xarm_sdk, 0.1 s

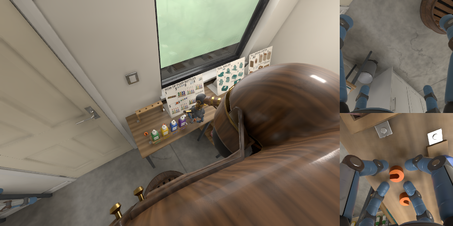R 418 -548 827, 0 0 -100, 33 -94 0, 49, tips 0 -35 179, 36 0 179, 0 34 179, -35 0 179. L 366 514 1194, 0 0 -100, 0 -100 0, 195, tips 0 110 179, 110 0 179, 0 -110 179, -110 0 179. Base. Head -35 55. Camera 92 -41 1733, 47 -33 -82, -57 -82 0
right.set_servo_cartesian([417.8, -548.0, 826.6, -179.8, 0.0, 19.4])
right.set_gripper_position(214)
right.move_thumb(0.0, -34.5, 178.8)
right.move_index(35.6, 0.0, 179.0)
right.move_middle(0.4, 34.3, 179.3)
right.move_ring(-35.3, 0.4, 178.9)
left.set_servo_cartesian([365.9, 514.1, 1194.0, 179.9, 0.1, 0.0])
left.set_gripper_position(850)
left.move_thumb(0.0, 109.8, 178.8)
left.move_index(109.8, 0.0, 178.8)
left.move_middle(0.0, -109.8, 178.8)
left.move_ring(-109.8, 0.0, 178.8)
base.move(0.0, 0.0, 0.0)
head.move(-34.8, 55.2)

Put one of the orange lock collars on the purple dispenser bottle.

right.set_servo_cartesian([417.8, -548.1, 820.1, -180.0, -0.2, 19.4])
right.set_gripper_position(172)
right.move_thumb(0.0, -29.6, 178.8)
right.move_index(30.6, 0.0, 179.0)
right.move_middle(0.4, 28.3, 179.3)
right.move_ring(-30.3, 0.4, 178.9)
left.set_servo_cartesian([365.8, 514.2, 1194.0, 179.9, 0.0, 0.0])
base.move(0.1, -0.1, 0.0)
